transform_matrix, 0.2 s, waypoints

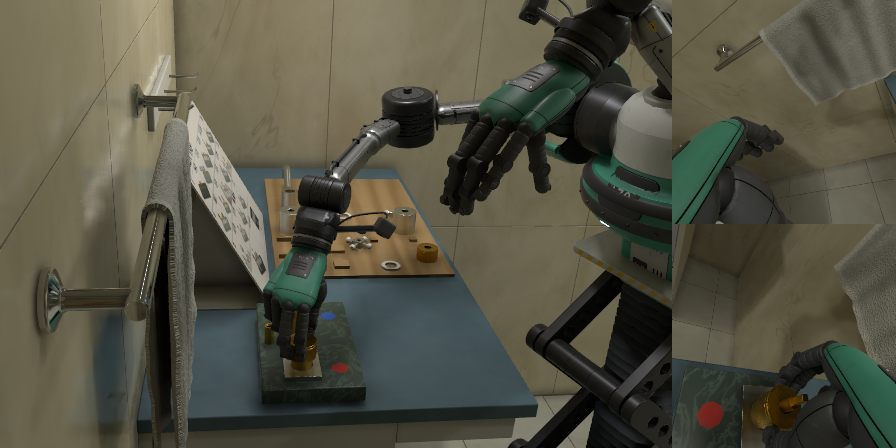R 645 -72 72, 0 -1 -100, 73 69 -1, 35, tips 14 22 124, 24 72 125, 6 72 125, -10 41 63, -21 40 56. L 560 206 402, 0 0 -100, -100 0 0, 96, tips 15 12 123, 21 -106 124, 4 -106 125, -13 -107 122, -28 -104 102. Base. Camera 1053 780 669, -43 -81 -39, -89 45 5
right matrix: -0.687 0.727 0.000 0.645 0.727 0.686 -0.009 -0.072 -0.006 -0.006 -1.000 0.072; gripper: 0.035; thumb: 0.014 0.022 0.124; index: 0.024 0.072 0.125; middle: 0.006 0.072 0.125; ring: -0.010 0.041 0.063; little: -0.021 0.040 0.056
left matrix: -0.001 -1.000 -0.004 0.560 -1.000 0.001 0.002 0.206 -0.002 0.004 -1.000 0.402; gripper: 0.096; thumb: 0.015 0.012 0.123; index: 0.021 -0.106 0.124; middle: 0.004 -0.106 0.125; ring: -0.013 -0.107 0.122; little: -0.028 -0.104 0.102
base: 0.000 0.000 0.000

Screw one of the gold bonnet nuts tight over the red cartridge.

right matrix: -0.026 1.000 -0.005 0.645 1.000 0.026 -0.012 -0.071 -0.012 -0.005 -1.000 0.072; gripper: 0.020; thumb: 0.016 0.034 0.122; index: 0.023 0.064 0.124; middle: 0.006 0.065 0.123; ring: -0.010 0.041 0.059; little: -0.021 0.040 0.053
left matrix: 0.000 -1.000 0.000 0.560 -1.000 0.000 0.000 0.206 0.000 0.000 -1.000 0.402
